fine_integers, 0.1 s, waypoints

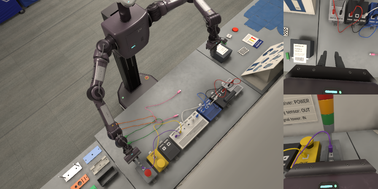R 726 -528 92, 91 0 -41, 0 -100 0, 12. L 515 411 213, 25 0 -97, 0 -100 0, 26. Base. Camera 946 -539 1438, -40 24 -88, 67 74 -10
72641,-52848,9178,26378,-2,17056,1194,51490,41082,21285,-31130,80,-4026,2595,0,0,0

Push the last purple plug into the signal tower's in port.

72620,-52706,9277,26381,-5,17052,0,51490,41135,21268,-31165,8,-4071,2595,3,68,2
